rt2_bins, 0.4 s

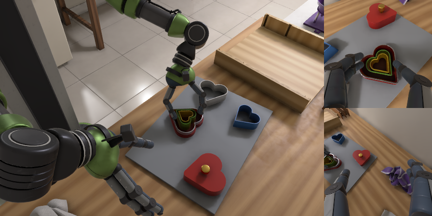R 583 -190 230, 62 34 -70, 57 -82 11, 126, tips 0 -75 146, 12 74 147, -12 74 147. L 523 120 54, 51 -46 -73, -76 -64 -12, 66, tips 0 43 145, 12 -40 147, -12 -40 147. Camera 721 -383 709, -32 56 -77, 86 50 0

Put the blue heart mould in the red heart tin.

0 128 128 128 128 128 128 0 128 128 128 128 128 128 128 128 128 130 130 142 128 128 132 117 128 129 128 128 126 128 128 127 128
